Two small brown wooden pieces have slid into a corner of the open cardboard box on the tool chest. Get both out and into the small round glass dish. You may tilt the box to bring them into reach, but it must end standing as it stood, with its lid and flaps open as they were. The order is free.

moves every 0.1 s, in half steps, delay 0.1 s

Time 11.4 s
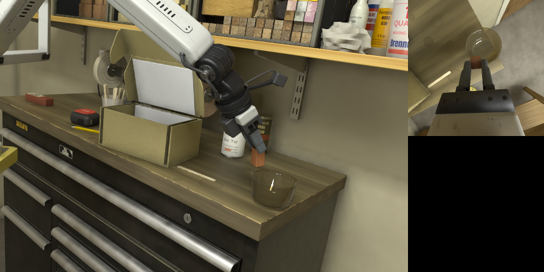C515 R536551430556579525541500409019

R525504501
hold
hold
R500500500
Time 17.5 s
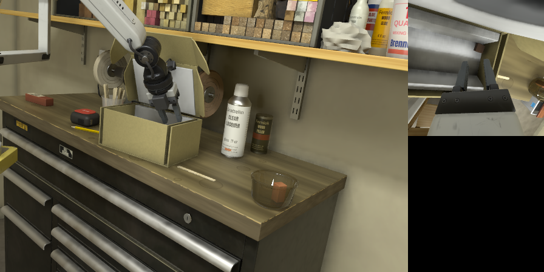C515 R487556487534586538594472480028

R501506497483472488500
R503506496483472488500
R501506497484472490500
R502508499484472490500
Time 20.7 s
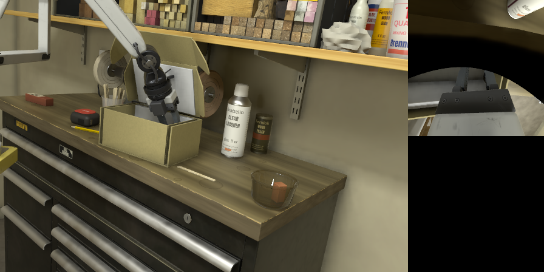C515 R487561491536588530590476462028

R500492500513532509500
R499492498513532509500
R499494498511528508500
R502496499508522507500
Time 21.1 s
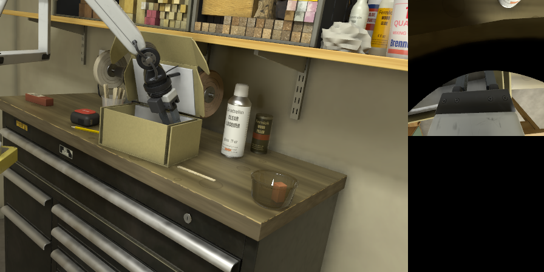C515 R487559491537588530579487441028

R501498502504512504500
R500500500
hold
hold
hold
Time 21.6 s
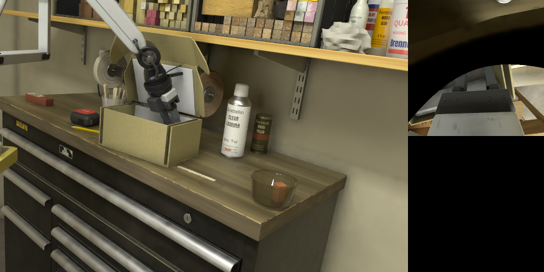C515 R488559491537588530575491434028

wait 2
R504514504504504503504
R509528509504508504500
R512538512504508504500
R515540513504506503500
R513532509
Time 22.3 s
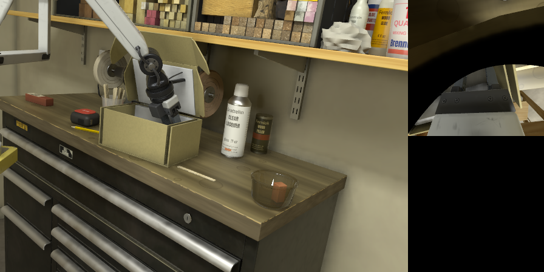C515 R489564492536588530572494431032

R508522507
R504510504
R501504502
hold
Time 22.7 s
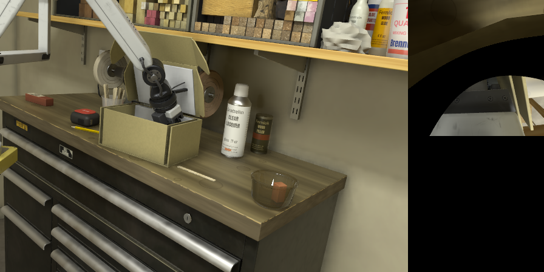C515 R491569494536588531571495430032

hold
R500500500500500500484
hold
hold
R500500500501500502493
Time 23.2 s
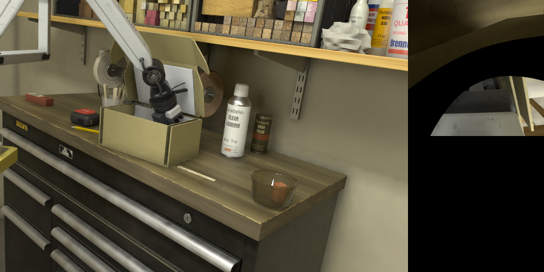C515 R491569494536588531571495430020

hold
R500500500500500500500
hold
hold
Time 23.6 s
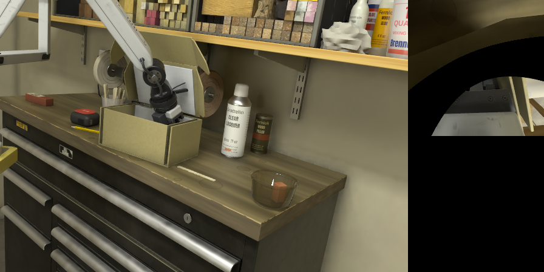C515 R491569494536588531571496430019

R497486495
R492468488
R484444477
R476426470
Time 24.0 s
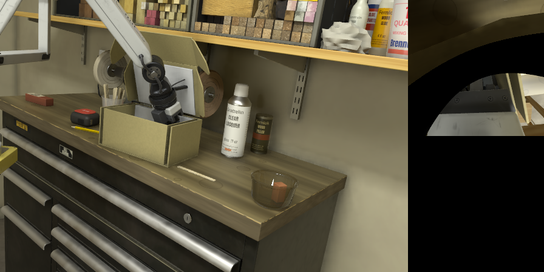C515 R490566493536588531572495430019

R473418464
R477422462500502500500
R490436458502506499500
R507452452503512496500
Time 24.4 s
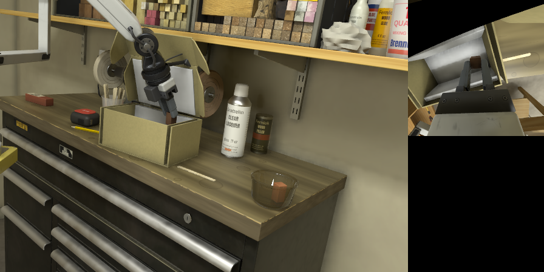C515 R485549485536588531571496430019

R531472440506518495500
R549486429510522493500
R563498420509524491500
R567504415507522492500
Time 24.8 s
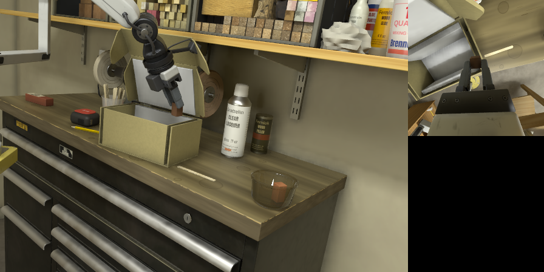C515 R491542473543585530562497422019

R567512415504518496500
R568520417504514496500
R569522419504510496500
R568522417503510496500
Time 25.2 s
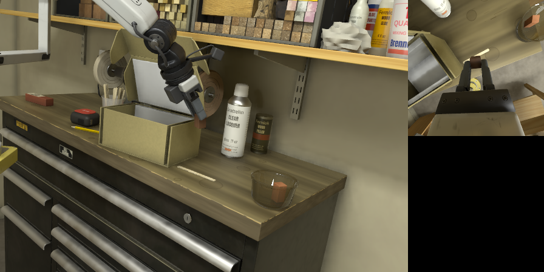C515 R505545455550582528551498414019

R566522418503510496500
R567524420503510496500
R572522429503510496500
R577522439503508496500
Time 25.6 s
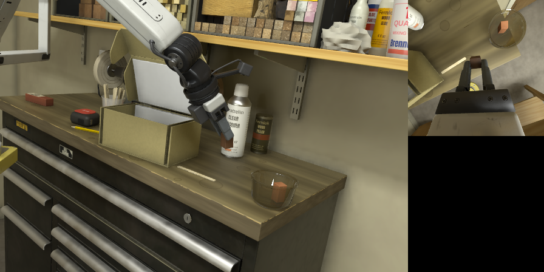C515 R520550438554580527545500411019

R581520460501506497500
R577518480
R563512496
R545508500
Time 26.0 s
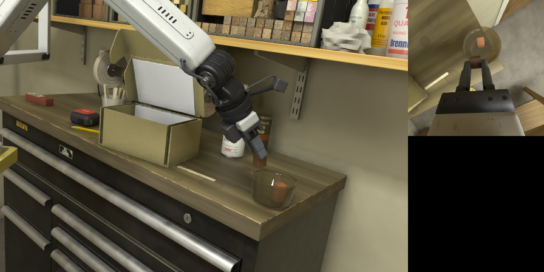C515 R537554429556579525541500409019

R525504501
hold
hold
R500500500
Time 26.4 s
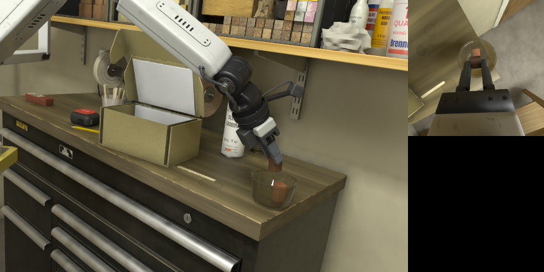C515 R543555429556579525541500409019

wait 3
R500508500498500505500
R500518500495500512500
R500532500492500520500
R500540500489500528500
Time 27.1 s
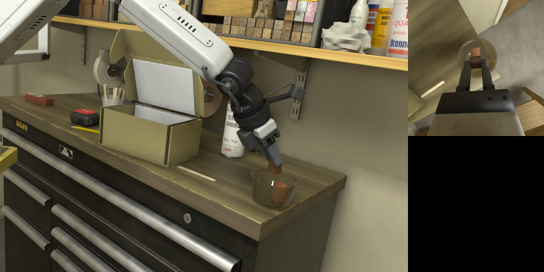C515 R543557429553581524541500409019

R500544500488500530500
R500542500487500529500
R500540500490500521500
R500534500495500512500
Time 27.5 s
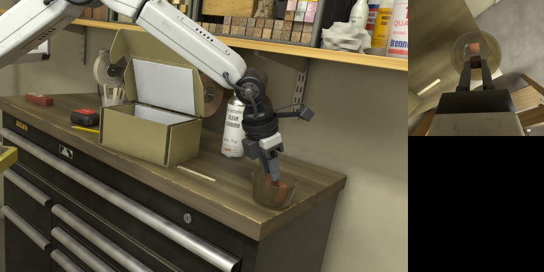C515 R543566429535592516541501409019

R498526501
R500518500498500501500
R500510500
hold
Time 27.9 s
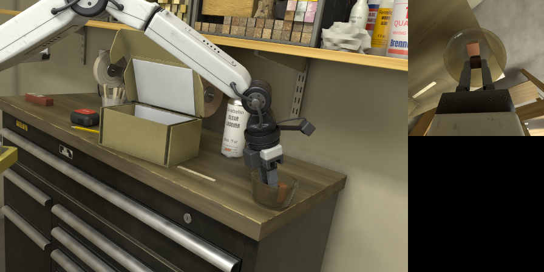C515 R543571429530594514541500409019

hold
R500500500500500500510
R500500500500500500509
hold
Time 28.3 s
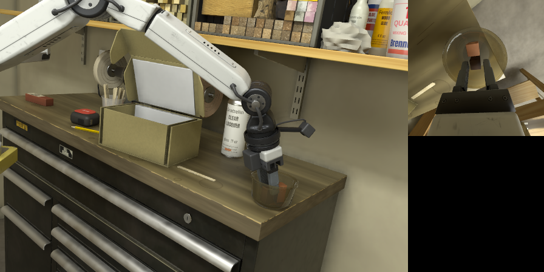C515 R543572429530594513541500409029

hold
R500496500
R498492501
R497478499
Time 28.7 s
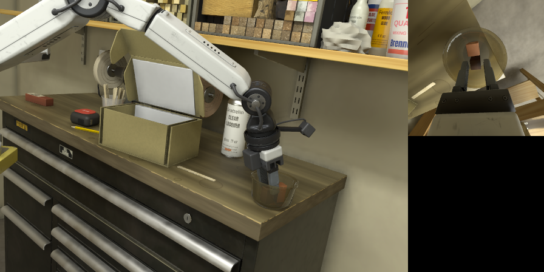C515 R543571429530594513541500409028

R495458498
R491434496501500497500
R482416491504500494500
R477410489504500491500
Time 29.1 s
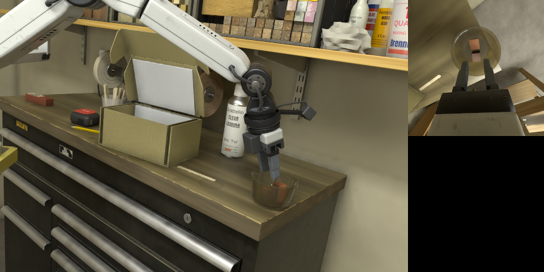C515 R541561428531594514541500409028

R474414488505500488500
R478432491504500491500
R486454494502500495500
R492476497501500497500
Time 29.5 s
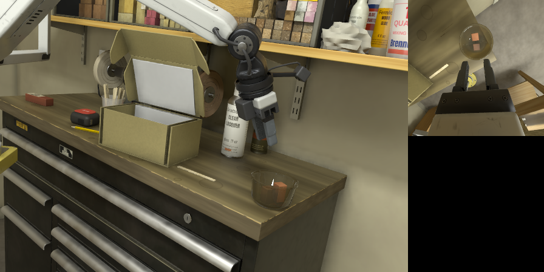C515 R536544426538591517541500409028

hold
hold
hold
hold
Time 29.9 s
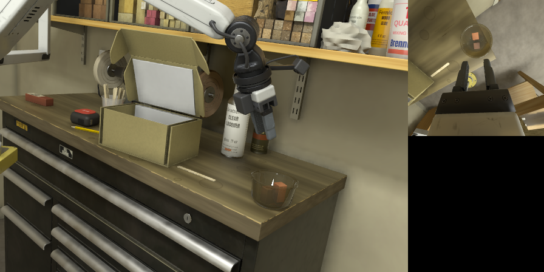C515 R536543426539591517541500409028

hold
hold
hold
hold
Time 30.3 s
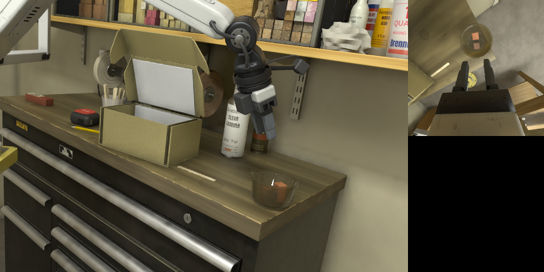C515 R536543426539591517541500409028

hold
hold
hold
hold
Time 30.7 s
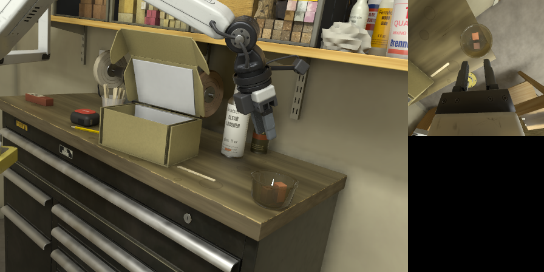C515 R536543426539591517541500409028

done
